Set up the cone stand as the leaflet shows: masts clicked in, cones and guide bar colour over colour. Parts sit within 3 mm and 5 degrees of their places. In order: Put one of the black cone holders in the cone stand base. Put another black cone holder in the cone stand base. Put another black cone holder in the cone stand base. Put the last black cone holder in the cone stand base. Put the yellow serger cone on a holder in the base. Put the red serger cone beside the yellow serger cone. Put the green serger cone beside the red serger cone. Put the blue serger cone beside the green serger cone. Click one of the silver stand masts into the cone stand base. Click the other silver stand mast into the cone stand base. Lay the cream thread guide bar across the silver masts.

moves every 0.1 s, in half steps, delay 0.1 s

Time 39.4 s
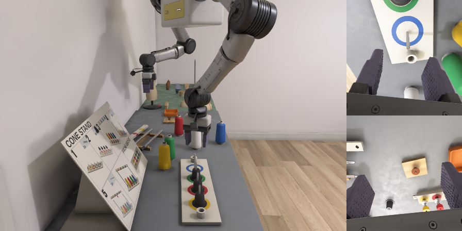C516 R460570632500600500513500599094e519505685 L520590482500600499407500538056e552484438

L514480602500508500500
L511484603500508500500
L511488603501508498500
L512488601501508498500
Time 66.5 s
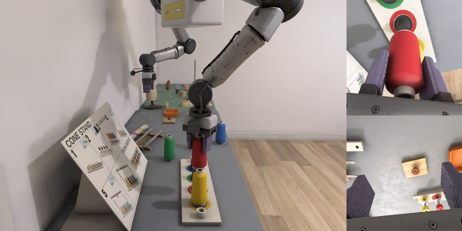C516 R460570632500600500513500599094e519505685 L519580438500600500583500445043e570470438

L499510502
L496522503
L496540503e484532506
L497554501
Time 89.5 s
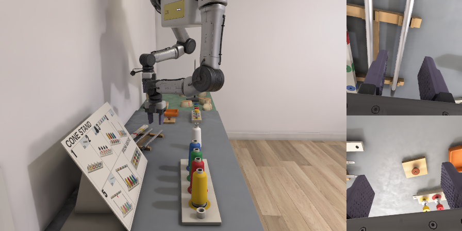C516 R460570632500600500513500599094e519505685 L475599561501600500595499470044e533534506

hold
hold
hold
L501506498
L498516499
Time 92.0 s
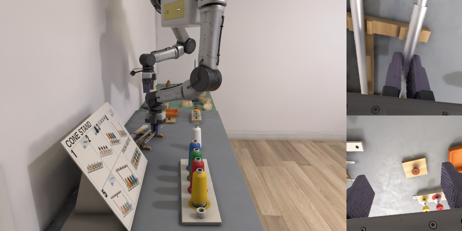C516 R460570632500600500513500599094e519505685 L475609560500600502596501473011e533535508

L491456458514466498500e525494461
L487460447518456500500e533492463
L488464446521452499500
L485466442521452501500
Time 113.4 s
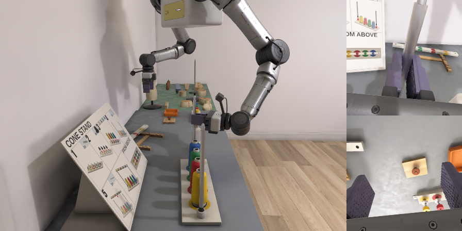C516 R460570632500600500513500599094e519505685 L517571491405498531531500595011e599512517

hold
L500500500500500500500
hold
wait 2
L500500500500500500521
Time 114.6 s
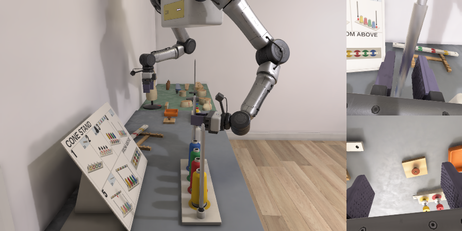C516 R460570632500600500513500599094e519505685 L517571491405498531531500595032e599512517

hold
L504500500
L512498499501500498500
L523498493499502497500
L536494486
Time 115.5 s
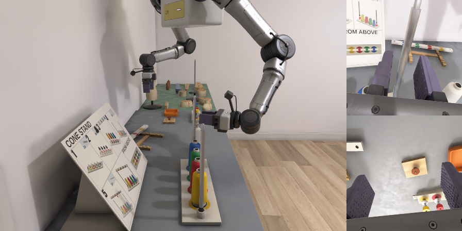C516 R460570632500600500513500599094e519505685 L526566486407499537537499593032e605505511

L473420472501526503500
L463414471503530504500
L460412472502530501500e497484441
L459414474500528500500e491488445
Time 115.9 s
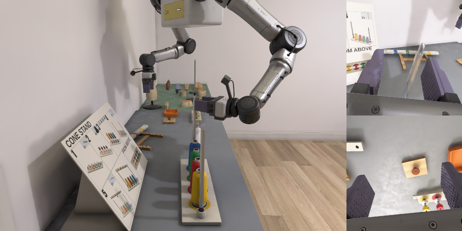C516 R460570632500600500513500599094e519505685 L520548480417498555555499583054e606500497

L457424484498528499500
L448440497494526495500
L439460517488522488500
L427482536484518483500
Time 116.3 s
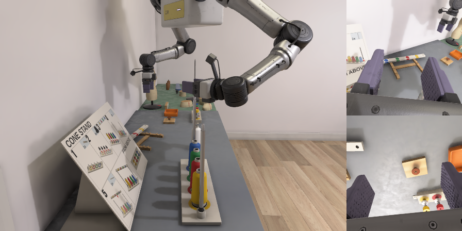C516 R460570632500600500513500599094e519505685 L509533478430503571571500570054e603496483

L421496549478514481500
L418502556475512479500
L417506558473514478500
L417508558472514480500
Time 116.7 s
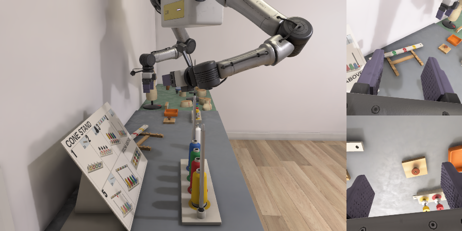C516 R460570632500600500513500599094e519505685 L491532489441526576579499562054e593495468

L418506556470512479500
L418506556469512481500e401526447
L419504554469514481500e391548473
L418504556471514482500
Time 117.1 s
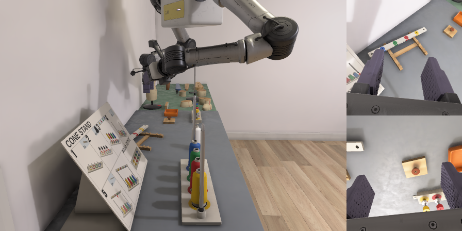C516 R460570632500600500513500599094e519505685 L473533502454550573585500553054e571501457

L416504555470514484500
L416506555468512483500
L416504555467512485500
L417502554468514487500
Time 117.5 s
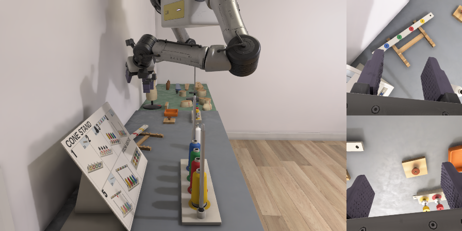C516 R460570632500600500513500599094e519505685 L455534514470572563590499544054e542513460

L421506553468514487500
L430512553470516488500
L444524553474518490500
L465544550479520492500
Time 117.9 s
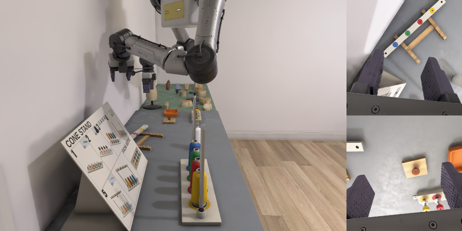C516 R460570632500600500513500599094e519505685 L438536526484587547594500533054e513516468

L486562549486522496500
L504578548490524498500
L514588549493524501500
L517590548495526502500
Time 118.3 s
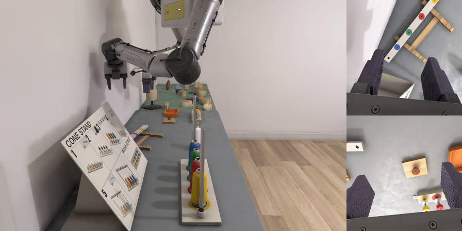C516 R460570632500600500513500599094e519505685 L436551537494592540599499516054e508520477

L518590546494526499500
L518590546494526499500e490514535
L518590546493526501500e487512536
L518590546493526501500
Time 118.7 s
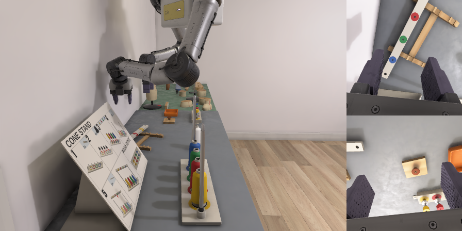C516 R460570632500600500513500599094e519505685 L440572547502593536600500496054e505523485

L516588545495526502500
L515586543495524502500
L513580537496520500500
L510566529497516501500
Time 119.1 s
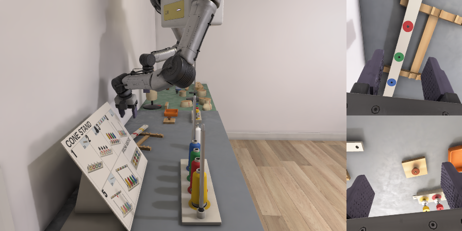C516 R460570632500600500513500599094e519505685 L444591557508595530597500477054e502526497

L507548519497510501500
L504530506499504502500
L502516501
L500506500500500500500
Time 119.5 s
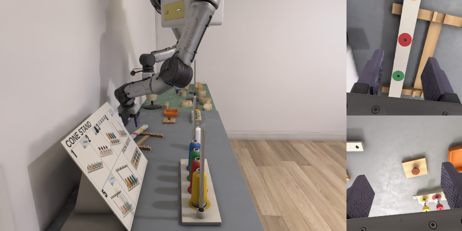C516 R460570632500600500513500599094e519505685 L445601561509595529595500470054e502527501

hold
hold
hold
L499504497
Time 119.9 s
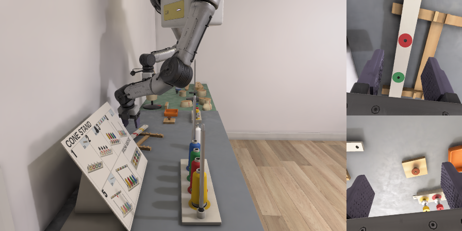C516 R460570632500600500513500599094e519505685 L445601561509595529595500470054e501527502

L498512495e494496499
L498524490
L497536488497502501500
L498544490
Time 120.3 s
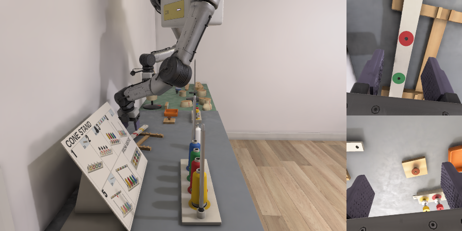C516 R460570632500600500513500599094e519505685 L444606559509596528595500470054e500527503

L498546495500500500500
L499540497
L501532498500500500464
L500520500
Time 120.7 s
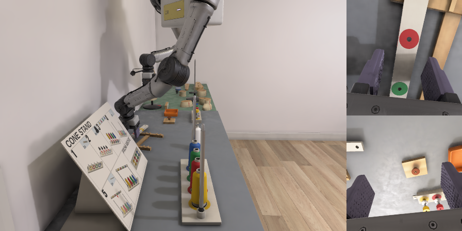C516 R460570632500600500513500599094e519505685 L444615558509596528595500470054e498527509

L498512499
hold
L500500500
hold
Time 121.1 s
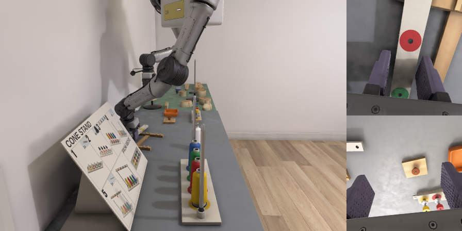C516 R460570632500600500513500599094e519505685 L444617558509596528595500470029e498527510

hold
hold
hold
L500492500
L500484500500500500490
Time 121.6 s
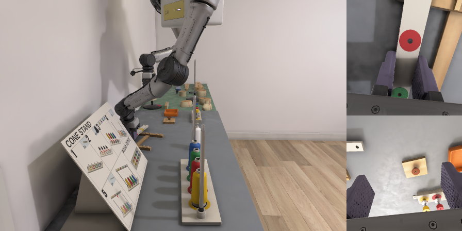C516 R460570632500600500513500599094e519505685 L444616558509596528595500470025e498527509

L503472499500502500500
L506460496503508499500
L514458493505518498500e506496459
L522460491509526495500e503492457
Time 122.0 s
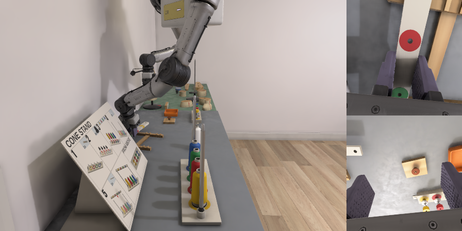C516 R460570632500600500513500599094e519505685 L445609557511595529594500465025e500527503

L530468488512536494500
L538476485512546493500
L542480482514550489500
L542480482512550488500
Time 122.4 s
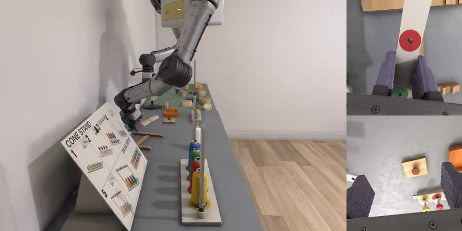C516 R460570632500600500513500599094e519505685 L453603555524592531579500439025e500525495

L540480481510550487500
L542482482509550486500
L543482480509550486500
L542480478507550486500
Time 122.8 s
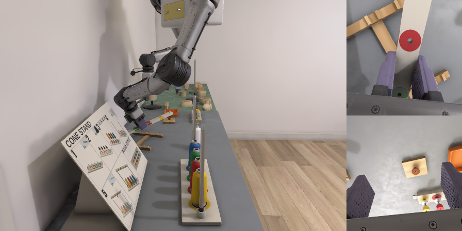C516 R460570632500600500513500599094e519505685 L462599550544586525550500413025e498523492

L541480475505550485500e481486489
L538478472503550484500
L530472459501550489500
L524464445500550496500
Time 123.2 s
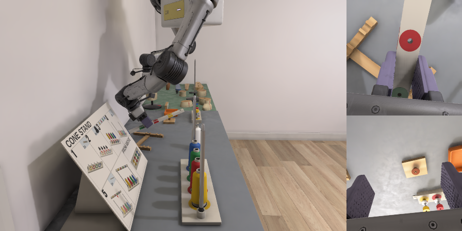C516 R460570632500600500513500599094e519505685 L471594544560580508513500401025e495520489

L516456430500550500500
L508450418500550504500
L505446410502550510500
L504444407502550510500e501446419
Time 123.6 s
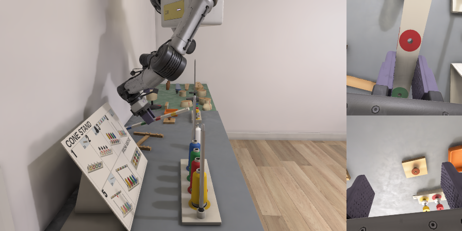C516 R460570632500600500513500599094e519505685 L474584528556581485474500403025e495512474

L502444408503552508500
L501446410505552509500
L507448410506548507500
L515450412506544507500
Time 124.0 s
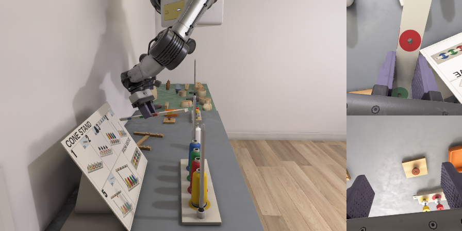C516 R460570632500600500513500599094e519505685 L475572508540586469439500421025e498499457

L529452416506542505500
L542456420506538505500
L551460425506534505500e571434434
L558464425507530503500e579432440
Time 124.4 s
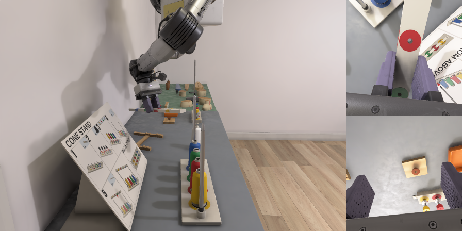C516 R460570632500600500513500599094e519505685 L482561490525589463417500443025e511485441

L561464427507530503500
L563464428507530503500
L563464428507530503500
L562464425508530502500
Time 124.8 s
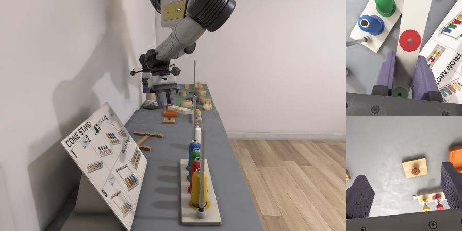C516 R460570632500600500513500599094e519505685 L495553473514592464406500465025e534469431

L563464428508530502500
L563464428508528502500
L559468433506528501500
L554476437506526501500
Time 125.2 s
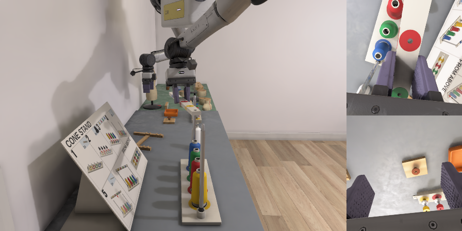C516 R460570632500600500513500599094e519505685 L509546457504595468401500486025e563453432

L543486452504520500500
L530496465502514501500
L516504481502508501500
L506508492
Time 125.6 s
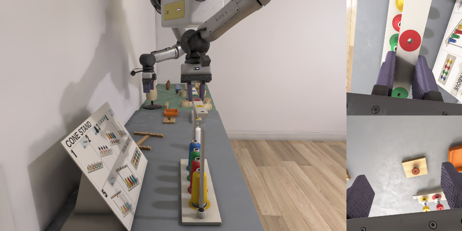C516 R460570632500600500513500599094e519505685 L518543448499596470400500501025e576447436

hold
hold
hold
L502500501
L502504501
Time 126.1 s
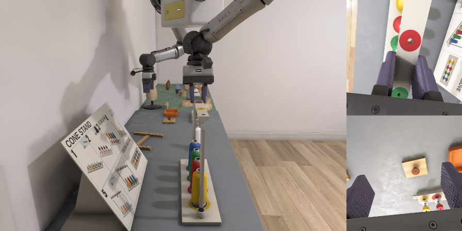C516 R460570632500600500513500599094e519505685 L518544447499596471400500501025e576448436

L502508501501502498500
L500510500
L500510500500500500500
L500510500
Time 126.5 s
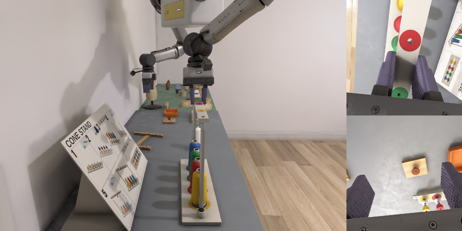C516 R460570632500600500513500599094e519505685 L518546447500596471400500502025e574448435

L500510500
L500508500
L500508500
L500510500
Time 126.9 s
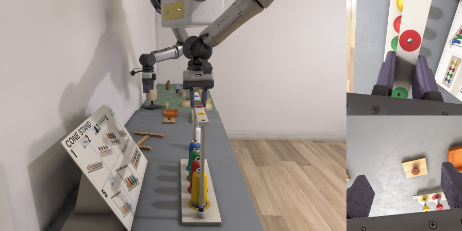C516 R460570632500600500513500599094e519505685 L518548447500596471400500502025e573449435

L500510500
L500510500
L500510500
L500510500
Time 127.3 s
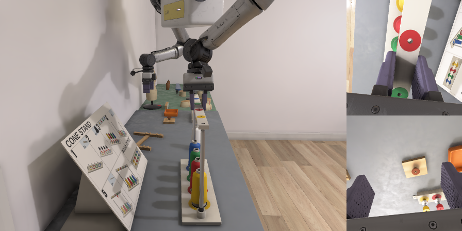C516 R460570632500600500513500599094e519505685 L518551447500596471400500502025e571450434

L500508500
L500508500
L500510500
L500500500
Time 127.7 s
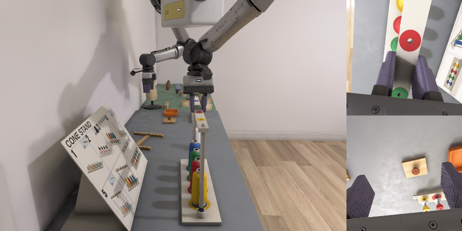C516 R460570632500600500513500599094e519505685 L518552447500596471400500502025e570451434

hold
hold
hold
hold
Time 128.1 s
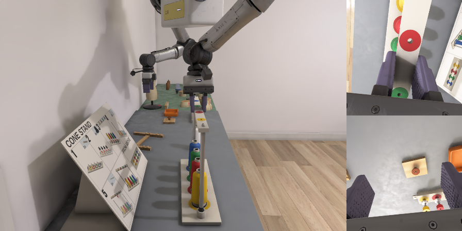C516 R460570632500600500513500599094e519505685 L518552447500596471400500502025e571451434

hold
L500500500500500500517
hold
hold
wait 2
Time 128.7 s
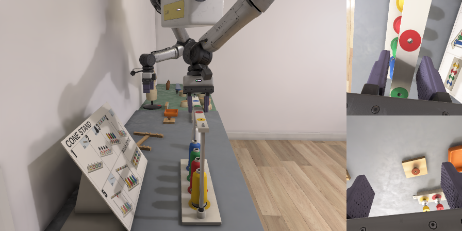C516 R460570632500600500513500599094e519505685 L518552447500596471400500502042e571451434

hold
L500498500
L500490500
L498478499
L493462501
